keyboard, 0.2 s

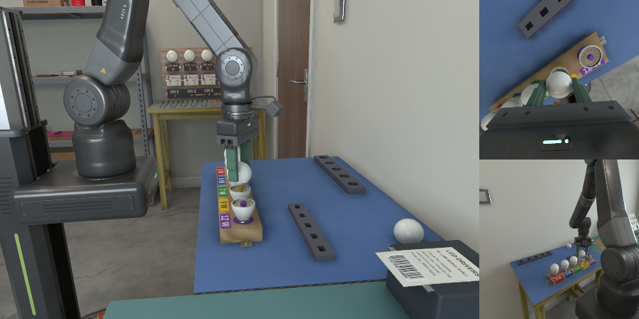R -6 245 727, 0 100 0, -43 0 -90, 51. Base. Camera 1148, -1 29 96, 100 2 0

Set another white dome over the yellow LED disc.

> f4 x1
